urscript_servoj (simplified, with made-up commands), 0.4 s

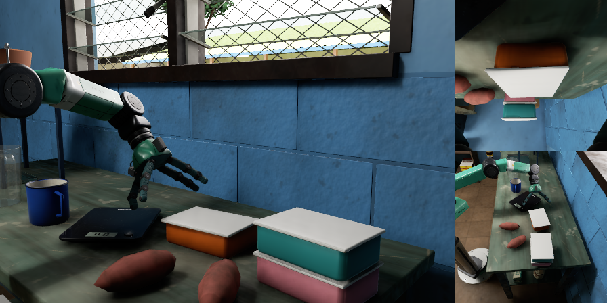R joints 48 66 41 -41 80 14, 381 -596 86, -51 -39 -77, 61 -79 0, 126, tips 18 -101 127, 18 102 129, -18 102 129, -18 -102 129. Torso joints 834. Camera -551 -446 335, 95 -28 -15, -29 -96 0
servoj([0.8370, 1.1557, 0.7106, -0.7074, 1.3944, 0.2506])
rq_move(0)
set_thumb([0.018, -0.101, 0.127])
set_index([0.018, 0.102, 0.129])
set_middle([-0.018, 0.102, 0.129])
set_ring([-0.018, -0.102, 0.129])
set_torso([0.834])

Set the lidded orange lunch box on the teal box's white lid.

servoj([0.8544, 1.1571, 0.7570, -0.7173, 1.3445, 0.2665])
set_thumb([0.018, -0.089, 0.137])
set_index([0.018, 0.089, 0.137])
set_middle([-0.018, 0.089, 0.137])
set_ring([-0.018, -0.089, 0.137])
